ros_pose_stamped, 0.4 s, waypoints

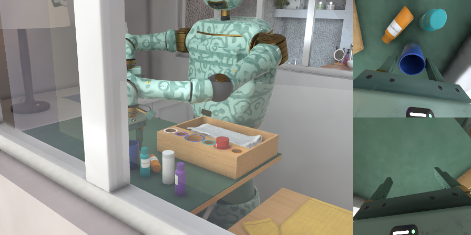R 404 -209 150, 0 0 -100, -82 57 0, 110. L 607 112 63, -1 0 -100, 99 14 -1, 70. Base. Camera 1199 1058 517, -61 -73 -30, -77 64 1
right_pose: {position: {x: 0.4040, y: -0.2087, z: 0.1501}, orientation: {x: 0.466, y: -0.885, z: -0.002, w: 0.001}}
right_gripper: {position: 0.1098}
left_pose: {position: {x: 0.6066, y: 0.1116, z: 0.0627}, orientation: {x: -0.656, y: -0.755, z: 0.004, w: 0.001}}
left_gripper: {position: 0.0704}
base: {forward: 0.0000, left: 0.0000, turn_left: 0.000}

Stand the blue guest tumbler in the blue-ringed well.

right_pose: {position: {x: 0.4040, y: -0.2085, z: 0.1501}, orientation: {x: 0.466, y: -0.885, z: -0.002, w: 0.000}}
right_gripper: {position: 0.1097}
left_pose: {position: {x: 0.6060, y: 0.1116, z: 0.0600}, orientation: {x: -0.656, y: -0.755, z: 0.004, w: 0.001}}
left_gripper: {position: 0.0674}
base: {forward: 0.0001, left: 0.0000, turn_left: 0.000}
